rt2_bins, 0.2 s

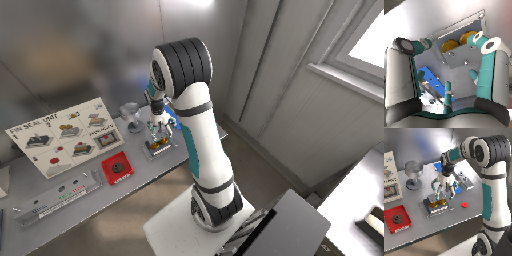R 537 -82 134, 0 0 -100, 99 13 0, 104, tips 0 -61 146, 66 -21 146, 35 48 147, -35 48 147, -64 -21 147. Camera 2 139 831, 49 -40 -77, -63 -78 0

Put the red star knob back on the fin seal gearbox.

0 114 106 128 128 128 156 116 128 129 128 123 130 128 125 124 128 131 123 128 134 130 128
